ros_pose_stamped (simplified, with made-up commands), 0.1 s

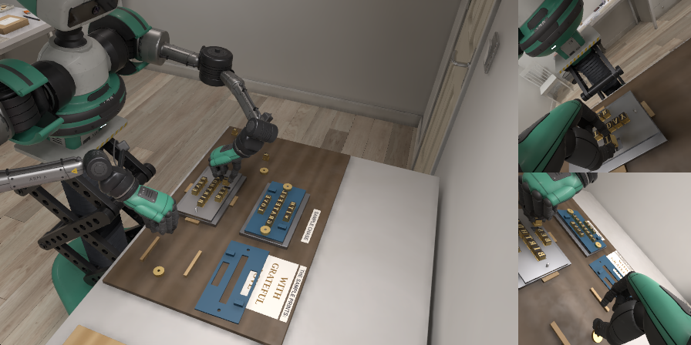R 433 -247 111, 0 0 -100, 94 33 0, 11, tips 15 29 124, 15 65 126, 6 44 74, -10 40 66, -21 40 60. L 473 19 72, 0 0 -100, 100 3 0, 3, tips 15 -33 124, 16 -58 125, 7 -45 63, -10 -43 56, -22 -42 51. Base. Camera 859 -797 832, -26 73 -63, 93 36 3
right_pose: {position: {x: 0.4325, y: -0.2467, z: 0.1113}, orientation: {x: -0.580, y: -0.815, z: 0.002, w: 0.000}}
right_gripper: {position: 0.0109}
right_thumb: {thumb_x: 0.0153, thumb_y: 0.0286, thumb_z: 0.1241}
right_index: {index_x: 0.0151, index_y: 0.0655, index_z: 0.1259}
right_middle: {middle_x: 0.0059, middle_y: 0.0436, middle_z: 0.0744}
right_ring: {ring_x: -0.0099, ring_y: 0.0399, ring_z: 0.0663}
right_little: {little_x: -0.0214, little_y: 0.0395, little_z: 0.0597}
left_pose: {position: {x: 0.4731, y: 0.0190, z: 0.0725}, orientation: {x: -0.696, y: -0.719, z: 0.001, w: 0.002}}
left_gripper: {position: 0.0032}
left_thumb: {thumb_x: 0.0152, thumb_y: -0.0334, thumb_z: 0.1241}
left_index: {index_x: 0.0161, index_y: -0.0583, index_z: 0.1255}
left_middle: {middle_x: 0.0066, middle_y: -0.0450, middle_z: 0.0626}
left_ring: {ring_x: -0.0101, ring_y: -0.0430, ring_z: 0.0556}
left_little: {little_x: -0.0219, little_y: -0.0415, little_z: 0.0510}
base: {forward: 0.0000, left: 0.0000, turn_left: 0.000}

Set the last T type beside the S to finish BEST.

right_pose: {position: {x: 0.4324, y: -0.2466, z: 0.1112}, orientation: {x: -0.580, y: -0.815, z: 0.002, w: 0.000}}
right_thumb: {thumb_x: 0.0155, thumb_y: 0.0291, thumb_z: 0.1241}
right_index: {index_x: 0.0149, index_y: 0.0652, index_z: 0.1258}
right_middle: {middle_x: 0.0057, middle_y: 0.0437, middle_z: 0.0746}
right_ring: {ring_x: -0.0099, ring_y: 0.0398, ring_z: 0.0663}
right_little: {little_x: -0.0212, little_y: 0.0395, little_z: 0.0598}
left_pose: {position: {x: 0.4734, y: 0.0189, z: 0.0661}, orientation: {x: -0.689, y: -0.725, z: -0.001, w: -0.002}}
left_gripper: {position: 0.0000}
left_thumb: {thumb_x: 0.0172, thumb_y: -0.0454, thumb_z: 0.1211}
left_index: {index_x: 0.0179, index_y: -0.0466, index_z: 0.1213}
left_middle: {middle_x: 0.0066, middle_y: -0.0450, middle_z: 0.0625}
left_ring: {ring_x: -0.0102, ring_y: -0.0433, ring_z: 0.0554}
left_little: {little_x: -0.0216, little_y: -0.0415, little_z: 0.0510}
base: {forward: 0.0000, left: 0.0001, turn_left: 0.000}
